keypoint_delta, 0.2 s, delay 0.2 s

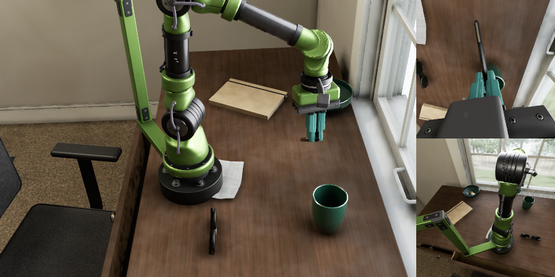R 197 753 967, 2 99 -12, 98 1 19, 8. Camera 950, -4 61 79, 100 7 0

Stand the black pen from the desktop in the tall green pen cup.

R505475485522481432507480429
